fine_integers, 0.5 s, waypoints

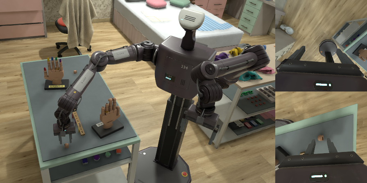R 604 -397 898, 0 0 -100, 70 -71 0, 40. L 526 244 1267, 0 0 -100, 0 -100 0, 110. Base. Camera 1301 335 1978, -73 -35 -59, -49 86 10
60435,-39716,89791,-29041,-11961,45,3976,52598,24442,126670,-31415,11,19,11000,0,0,0

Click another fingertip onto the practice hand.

60603,-39484,89841,-29044,-11939,43,3976,52620,24435,126661,-31418,12,12,11000,-8,-8,3
